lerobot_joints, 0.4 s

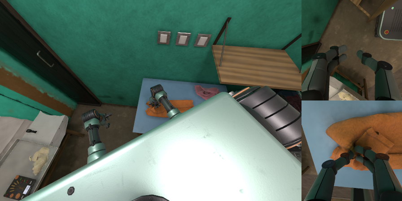R joints 2 1 83 3 -83 118, 429 -231 62, 2 5 -100, -47 -88 -5, 0, tips 0 -2 146, 12 15 147, -12 15 147. L joints 6 -8 79 -2 -76 0, 477 162 70, 14 -9 -99, -99 1 -14, 21, tips 0 20 145, 12 -19 147, -12 -19 147. Torso joints 926. Base. Head -28 62. Camera 110 -30 868, 41 -22 -88, -47 -88 0
{"right_j1.pos": 2.0, "right_j2.pos": 0.7, "right_j3.pos": 82.6, "right_j4.pos": 3.5, "right_j5.pos": -83.2, "right_j6.pos": 117.8, "right_grip.pos": 0, "right_thumb_x.pos": 0.0, "right_thumb_y.pos": -2.1, "right_thumb_z.pos": 145.7, "right_index_x.pos": 11.5, "right_index_y.pos": 14.9, "right_index_z.pos": 146.9, "right_middle_x.pos": -11.5, "right_middle_y.pos": 15.4, "right_middle_z.pos": 146.5, "left_j1.pos": 5.6, "left_j2.pos": -7.5, "left_j3.pos": 78.7, "left_j4.pos": -2.5, "left_j5.pos": -76.1, "left_j6.pos": -0.1, "left_grip.pos": 17, "left_thumb_x.pos": 0.0, "left_thumb_y.pos": 19.9, "left_thumb_z.pos": 145.4, "left_index_x.pos": 11.5, "left_index_y.pos": -18.6, "left_index_z.pos": 146.7, "left_middle_x.pos": -11.5, "left_middle_y.pos": -18.6, "left_middle_z.pos": 146.9, "t1.pos": 926.0, "forward.pos": 0.0, "left.pos": 0.0, "turn_left.pos": 0.0, "pan.pos": -27.9, "tilt.pos": 62.1}

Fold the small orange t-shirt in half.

{"right_j1.pos": 5.0, "right_j2.pos": -1.7, "right_j3.pos": 74.5, "right_j4.pos": -1.7, "right_j5.pos": -79.8, "right_j6.pos": 118.6, "right_grip.pos": 0, "right_thumb_x.pos": 0.0, "right_thumb_y.pos": 22.3, "right_thumb_z.pos": 130.2, "right_index_x.pos": 11.5, "right_index_y.pos": -5.6, "right_index_z.pos": 138.2, "right_middle_x.pos": -11.5, "right_middle_y.pos": -5.1, "right_middle_z.pos": 137.9, "left_j1.pos": 5.6, "left_j2.pos": -7.5, "left_j3.pos": 78.7, "left_j4.pos": -2.5, "left_j5.pos": -76.1, "left_j6.pos": -0.1, "left_grip.pos": 17, "left_thumb_x.pos": 0.0, "left_thumb_y.pos": 19.6, "left_thumb_z.pos": 146.0, "left_index_x.pos": 11.5, "left_index_y.pos": -18.8, "left_index_z.pos": 147.2, "left_middle_x.pos": -11.5, "left_middle_y.pos": -18.5, "left_middle_z.pos": 147.0, "t1.pos": 926.0, "forward.pos": 0.0, "left.pos": 0.0, "turn_left.pos": 0.0, "pan.pos": -27.7, "tilt.pos": 62.0}
